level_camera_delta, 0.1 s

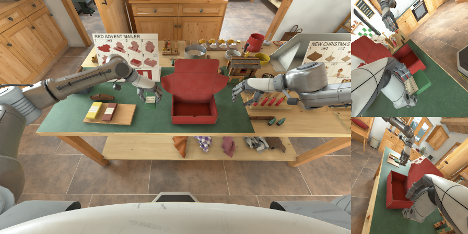R 294 462 413, -15 99 9, -85 -17 50, 30, tips 15 28 134, 25 74 136, 6 74 136, -12 75 132. L -132 536 491, -1 100 5, -100 -1 0, 51, tips 13 -18 134, 25 -86 135, 6 -85 136, -11 -84 131. Base. Head 0 54. Camera 1427, 0 82 58, 100 0 0

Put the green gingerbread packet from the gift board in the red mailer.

R500500500500500500499t499500499i500501500m500501500 L555500500500500499486t500483497i500503500m500510498r500504499 B500500500
